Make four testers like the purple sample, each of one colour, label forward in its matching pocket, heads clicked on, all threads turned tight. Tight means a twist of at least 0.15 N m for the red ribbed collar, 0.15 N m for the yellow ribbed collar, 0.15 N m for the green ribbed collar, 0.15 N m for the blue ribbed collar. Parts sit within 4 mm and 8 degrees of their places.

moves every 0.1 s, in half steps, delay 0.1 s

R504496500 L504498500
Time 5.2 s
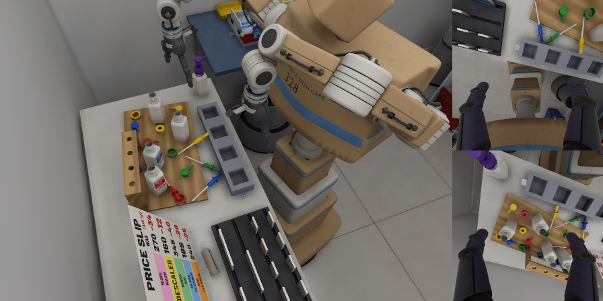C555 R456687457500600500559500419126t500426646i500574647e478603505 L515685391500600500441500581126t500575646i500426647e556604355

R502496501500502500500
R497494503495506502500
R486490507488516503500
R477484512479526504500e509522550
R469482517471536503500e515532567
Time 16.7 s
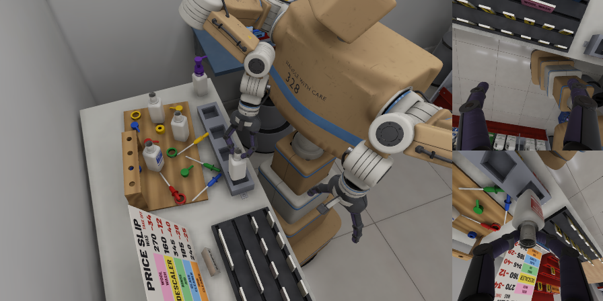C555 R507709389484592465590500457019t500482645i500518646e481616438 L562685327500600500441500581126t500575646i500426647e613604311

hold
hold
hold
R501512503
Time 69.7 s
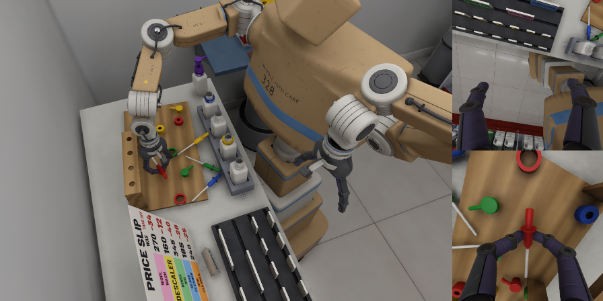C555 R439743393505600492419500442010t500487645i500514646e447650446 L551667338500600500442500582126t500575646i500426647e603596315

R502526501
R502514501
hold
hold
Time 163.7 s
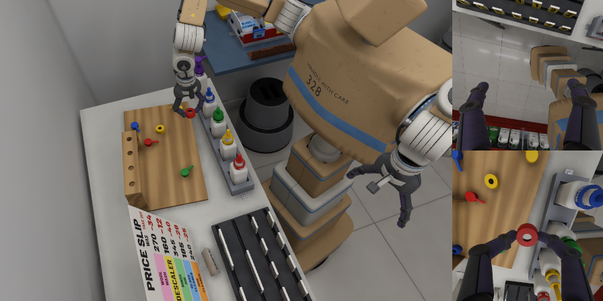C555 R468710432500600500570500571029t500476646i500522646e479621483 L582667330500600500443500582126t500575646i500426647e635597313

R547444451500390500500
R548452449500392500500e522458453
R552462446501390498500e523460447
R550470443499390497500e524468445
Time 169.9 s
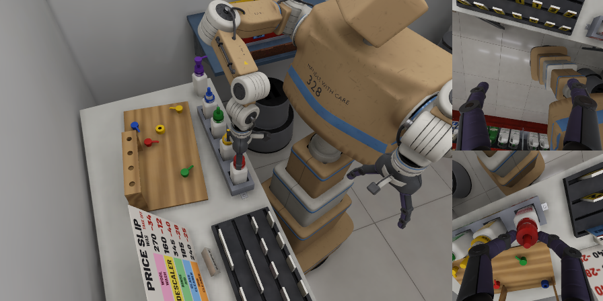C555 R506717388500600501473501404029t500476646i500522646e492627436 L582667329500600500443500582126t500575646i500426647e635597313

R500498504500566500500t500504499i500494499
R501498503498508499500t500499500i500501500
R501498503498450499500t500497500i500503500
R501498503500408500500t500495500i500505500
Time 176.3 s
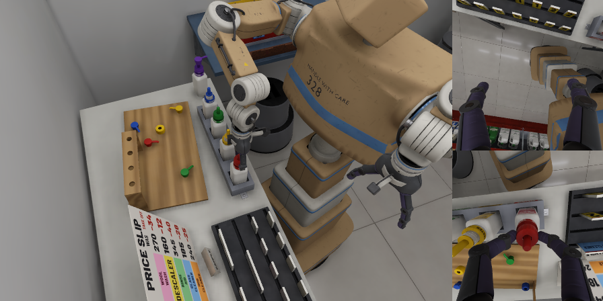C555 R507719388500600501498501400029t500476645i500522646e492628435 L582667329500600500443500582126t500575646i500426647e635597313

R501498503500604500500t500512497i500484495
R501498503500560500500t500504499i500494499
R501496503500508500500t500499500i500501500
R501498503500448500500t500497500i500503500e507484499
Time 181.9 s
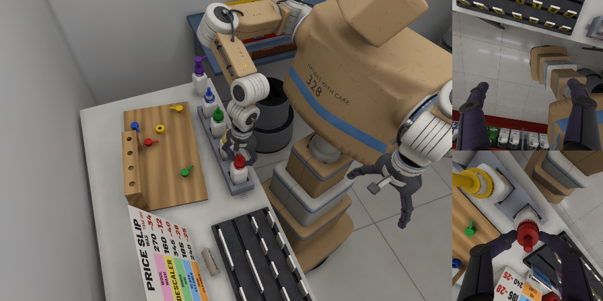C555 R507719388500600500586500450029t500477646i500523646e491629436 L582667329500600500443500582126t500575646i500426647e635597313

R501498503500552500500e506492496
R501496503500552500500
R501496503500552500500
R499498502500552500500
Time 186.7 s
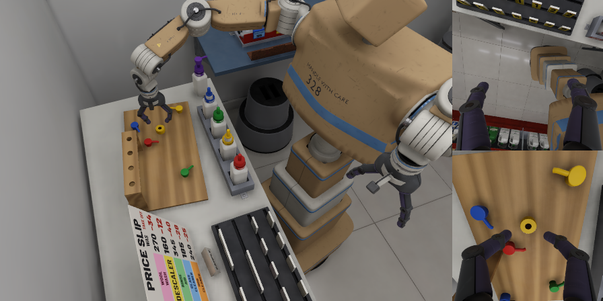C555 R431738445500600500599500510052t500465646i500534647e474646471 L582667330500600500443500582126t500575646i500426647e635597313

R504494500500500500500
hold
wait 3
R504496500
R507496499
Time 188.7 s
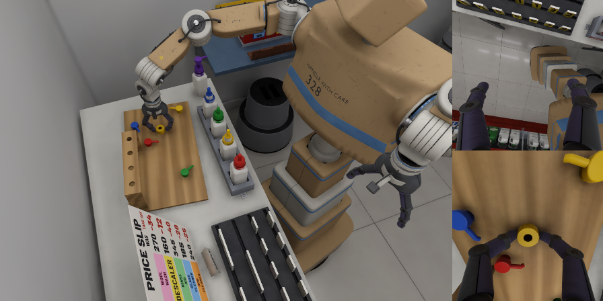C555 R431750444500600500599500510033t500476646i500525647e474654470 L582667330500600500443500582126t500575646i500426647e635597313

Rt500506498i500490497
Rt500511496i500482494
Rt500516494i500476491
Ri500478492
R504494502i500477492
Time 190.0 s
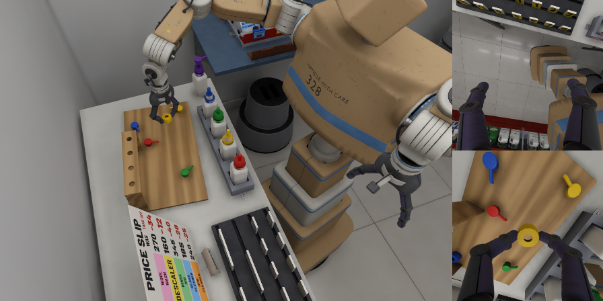C555 R445722438499600500558501582029t500478646i500523646e476631479 L582667330500600500443500582126t500575646i500426647e635597313

R570414469501384498500
R573418468501382498500
R574434469501386498500
R578446466502386496500
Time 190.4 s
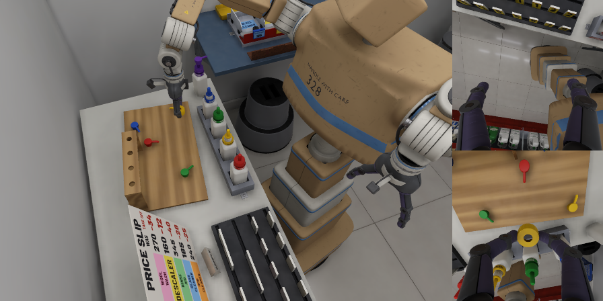C555 R460706431499600500477500597029t500478646i500523646e481617479 L582667330500600500443500582126t500575646i500426647e635597313

R584460462501384498500
R586476461501386498500e522464468
R590492458501386498500e520470459
R595506456501386498500e517480451
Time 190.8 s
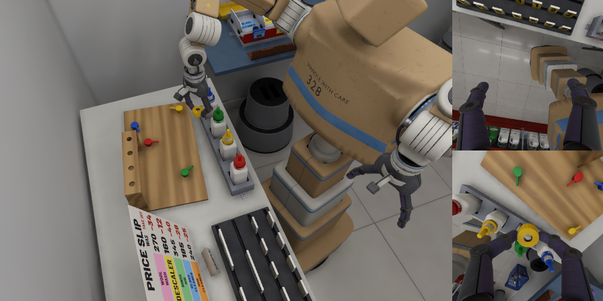C555 R478700422499600500412499547029t500478646i500523646e486609473 L582667330500600500443500582126t500575646i500426647e635597313

R597514457499388497500e517490446
R588518462499398497500
R566514472499426497500
R545510482501452498500
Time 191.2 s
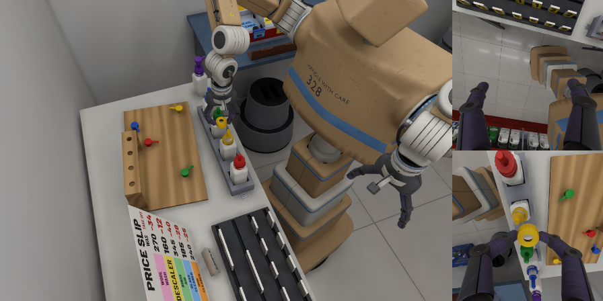C555 R497704414500600501404500472029t500478646i500523646e489607462 L582667329500600500443500582126t500575646i500426647e635597313

R521504492501476498500
R507500499
hold
R500498504498502499500
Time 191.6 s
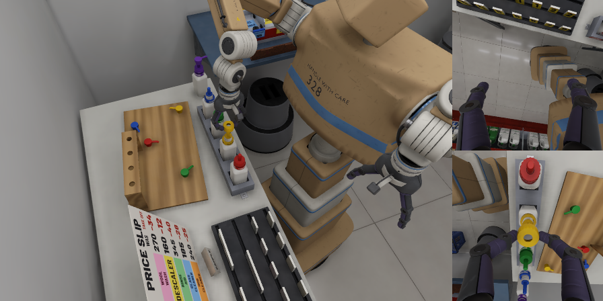C555 R498705413500600501406501466029t500478646i500523646e490607460 L582667329500600500443500582126t500575646i500426647e635597313

hold
hold
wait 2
R498498504
hold
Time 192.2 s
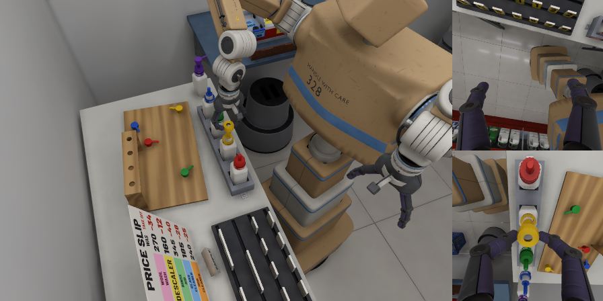C555 R498705413500600500406501466029t500478646i500523646e489608461 L582667329500600500443500582126t500575646i500426647e635597313

hold
hold
R503510503
R503526503
R503538503499500502500
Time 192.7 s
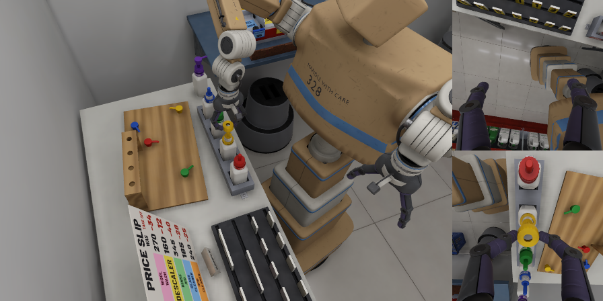C555 R498707413500600500406501466029t500478646i500523646e488609460 L582667329500600500443500582126t500575646i500426647e635597313

R501544503
R501540503
R501528503
R503514503
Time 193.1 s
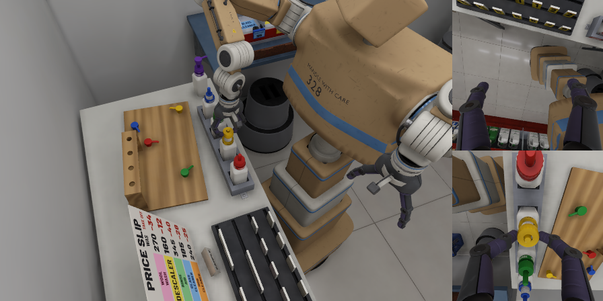C555 R498716413500600500406500466029t500478646i500523646e486614457 L582667329500600500443500582126t500575646i500426647e635597313

hold
R501498503
hold
R499498502500508500500
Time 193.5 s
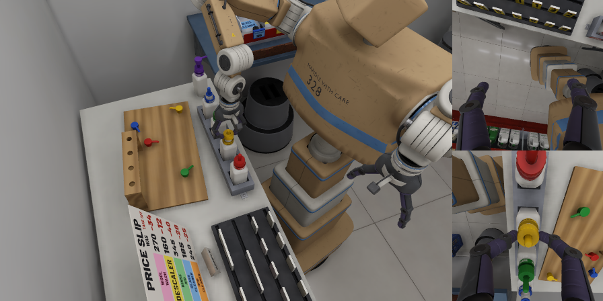C555 R498717413500600500406500466029t500478646i500523646e486615457 L582667329500600500443500582126t500575646i500426647e635597313

R501498503500548500500
R501500503500592500500e496508500
R501500503500614500500
R501500503500620500500
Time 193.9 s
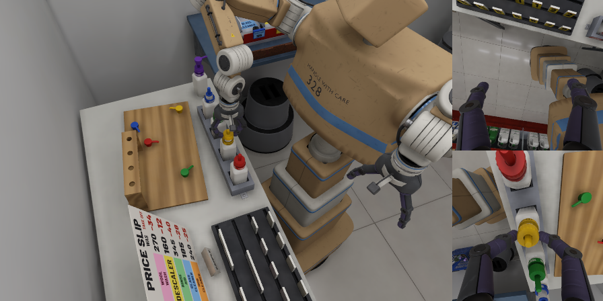C555 R498717413500600500401500510029t500478646i500523646e485616457 L582667329500600500443500582126t500575646i500426647e635597313

R499500502500620500500
R499500502500620500500e493512501
R501500503499618502500
R501500503499622502500
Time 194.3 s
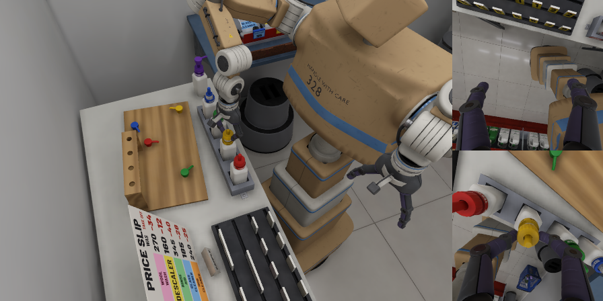C555 R498717413500600500445500583029t500478646i500523646e483619458 L582667329500600500443500582126t500575646i500426647e635597313

R501500503500622500500
R499500502500620500500
R499500502500620500500e496510500
R501500503500618500500
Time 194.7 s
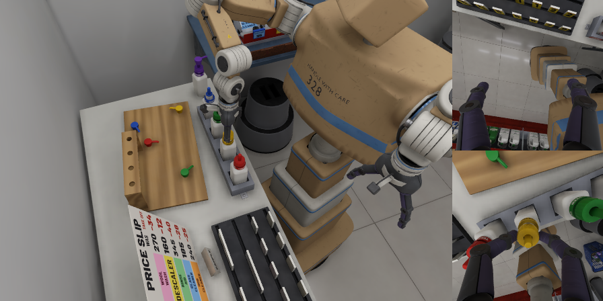C555 R498717413500600500540500592029t500478646i500523646e482622458 L582667329500600500443500582126t500575646i500426647e635597313

R501500503500620500500
R501500503500618500500
R501500503500620500500e496512500
R501500503500622500500
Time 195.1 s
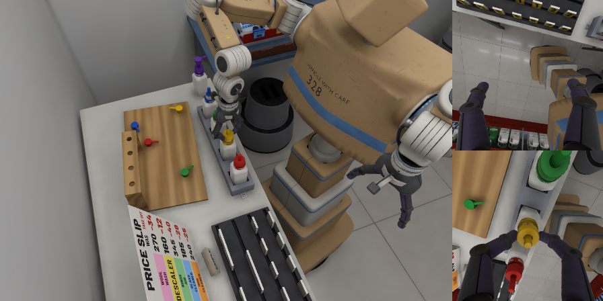C555 R498717413500600500592500538029t500478646i500523646e481625459 L582667329500600500443500582126t500575646i500426647e635597313

R501500503500620500500
R501500503500620500500e498506499
R501500503500620500500e503492497
R501500503500618500500
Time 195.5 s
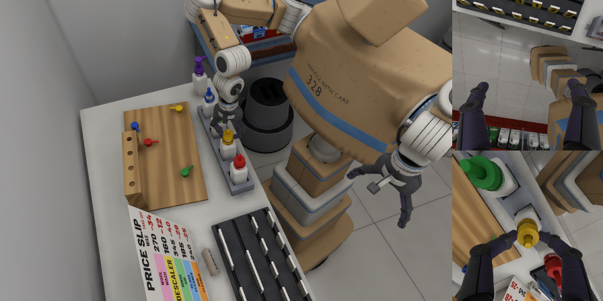C555 R498717413500600500582500443029t500478646i500523646e480625459 L582667329500600500443500582126t500575646i500426647e635597313

R501500503500618500500e498506499
R501500503500618500500e497504501
R501500503500620500500e503492497
R503500503500620500500
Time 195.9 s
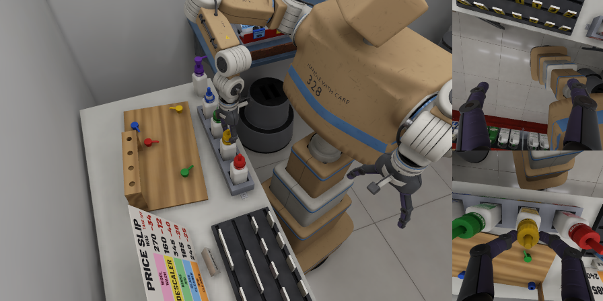C555 R498718413500600500520500402029t500478646i500523646e480625459 L582667329500600500443500582126t500575646i500426647e635597313

R503500503500620500500
R501500503500612500500t500512496i500482494e496512500
R501500503500566500500t500504499i500494499
R501498503499508502500t500499500i500501500
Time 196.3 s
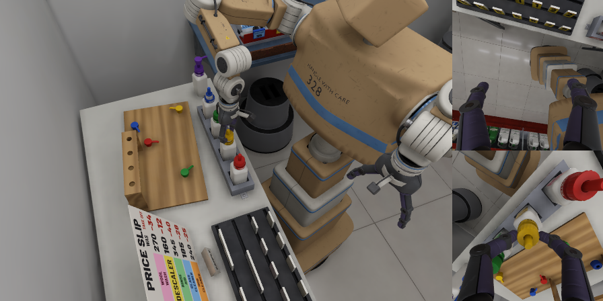C555 R498718413500600500442500419029t500478646i500523646e480627459 L582667329500600500443500582126t500575646i500426647e635597313

R501498503499450502500t500497500i500503500
R499500502500408500500t500495500i500505500
R499500502500388500500t500493500i500506500e505488498
R501498503500384500500
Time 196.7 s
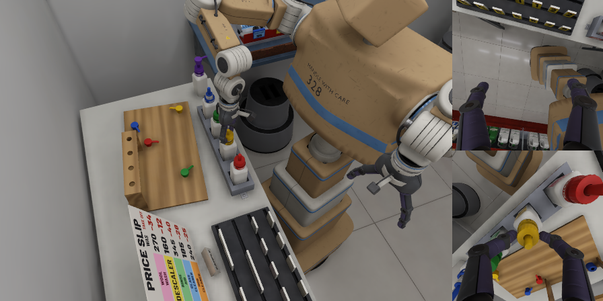C555 R498718413500600500481500402037t500473646i500527647e480625459 L582667329500600500443500582126t500575646i500426647e635597313

R502496501500386500500i500502500
R502496501500388500500e506488496
R501498503500388500500
R501498503500386500500
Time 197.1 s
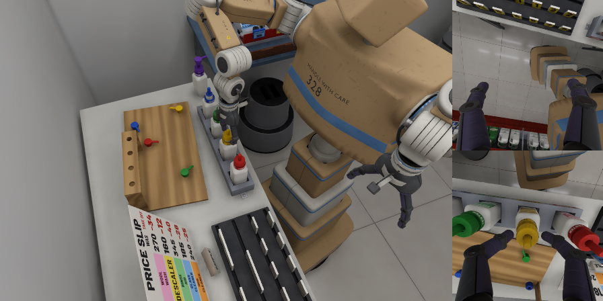C555 R498718413500600500569500427045t500469646i500530647e482623458 L582667329500600500443500582126t500575646i500426647e635597313

R501498503500386500500e506488496
R501498503500386500500
R501496503500386500500
R502498501500388500500
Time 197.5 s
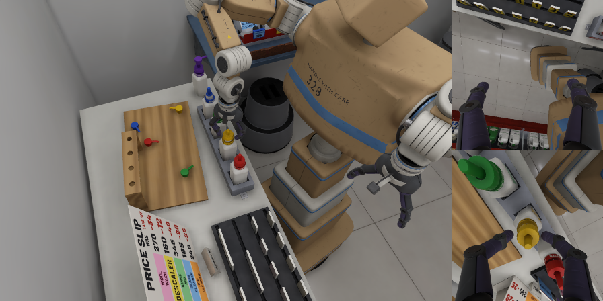C555 R498718413500600500600500493045t500469646i500530647e483620458 L582667329500600500443500582126t500575646i500426647e635597313

R502498501500386500500e507488494
R501498503500386500500
R501496503500386500500
R503498503500388500500e509486495
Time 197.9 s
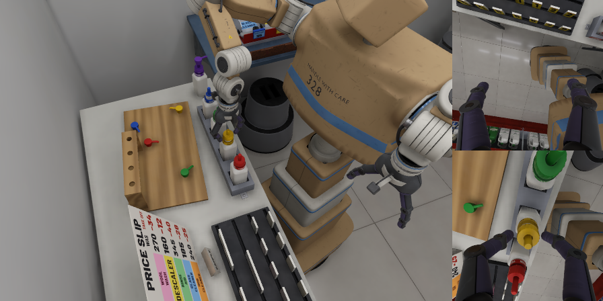C555 R498718413500600500572500570045t500469646i500530647e484618457 L582667329500600500443500582126t500575646i500426647e635597313

R501498503500388500500
R501498503498388499500
R501498503498386499500
R501498503500386500500e509486493
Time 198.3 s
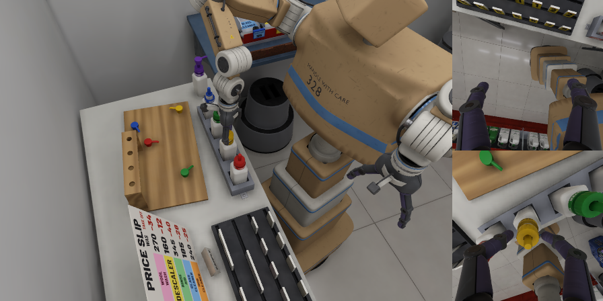C555 R498718413501600500497500600045t500469646i500530647e485616457 L582667329500600500443500582126t500575646i500426647e635597313

R501498503499386502500
R501496503500386500500e498502499
R502496501500384500500
R501498503500386500500
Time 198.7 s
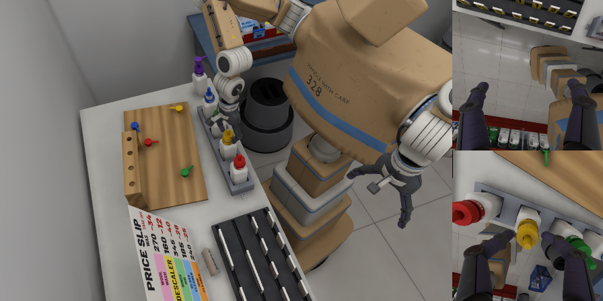C555 R498718413500600501423500564045t500469646i500530647e486615456 L582667329500600500443500582126t500575646i500426647e635597313

R501500503500388500500e501500498
R501498503500386500500t500505500i500495500
R501498503498386499500
R501498503500396500500t500505500i500495500
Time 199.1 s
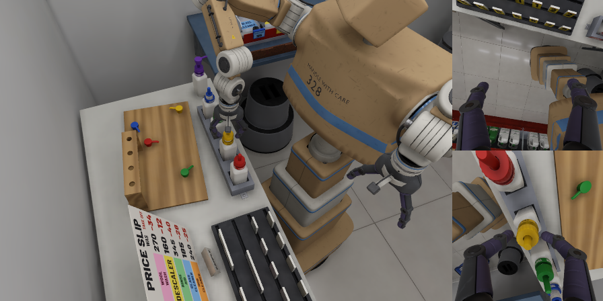C555 R498718413500600500401500486041t500471646i500529647e487614455 L582667329500600500443500582126t500575646i500426647e635597313

R501498503500434500500t500505500i500495500
R501496503500474500500t500505500i500495500
Rt500505500i500495500
R501498503t500503499i500495498
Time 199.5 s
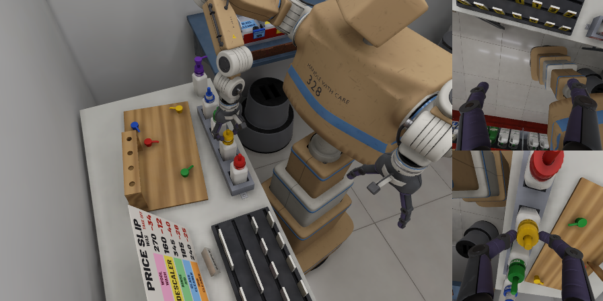C555 R498718413500600500415500447032t500476646i500525647e488613455 L582667329500600500443500582126t500575646i500426647e635597313

R501498503500510500500t500508497i500486495
R501498503500548500500t500514495i500478492
R502498501500590500500t500515495i500478492
R501498503500610500500t500516495i500478492
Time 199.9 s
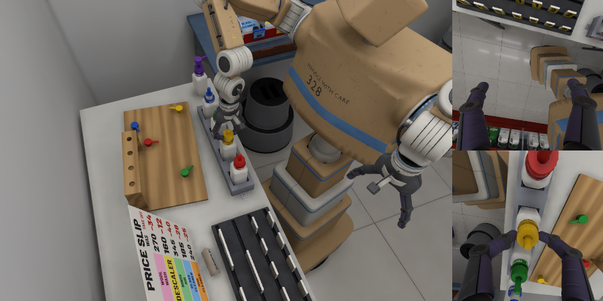C555 R498718413500600501405500469029t500477646i500523646e487614455 L582667329500600500443500582126t500575646i500426647e635597313

R501498503500616500500
R501498503500614500500i500478492
R501498503499612502500
R501498503499614502500e495510502
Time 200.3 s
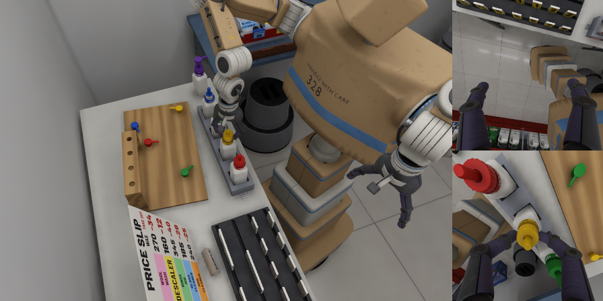C555 R498718413500600501414500550029t500477646i500523646e484618457 L582667329500600500443500582126t500575646i500426647e635597313

R501498503500616500500
R501498503500616500500
R501500503500614500500
R501498503500614500500e496510500
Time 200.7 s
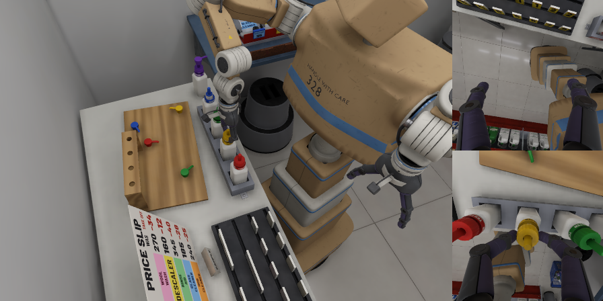C555 R498718413500600500481500598029t500477646i500523646e483621458 L582667329500600500443500582126t500575646i500426647e635597313

R501498503500614500500
R501498503500614500500
R501498503500616500500
R501498503500612500500
